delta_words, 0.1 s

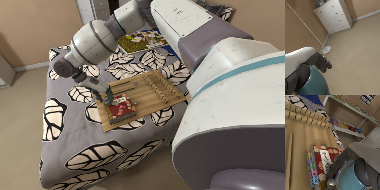R -215 528 488, 1 100 -1, 98 -1 -19, 18, tips 22 39 154, 33 77 154, 9 77 154. L -712 226 -61, 0 100 0, 87 0 -50, 119, tips 22 14 152, 30 -130 154, 6 -130 154. Base. Head -60 45. Camera 1300, 0 71 71, 100 0 0

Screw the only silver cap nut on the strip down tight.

R away 2 tipaway 1 ccw 2 close 4t500500499i500496500m500496500 L right 0 B500500500 E501500
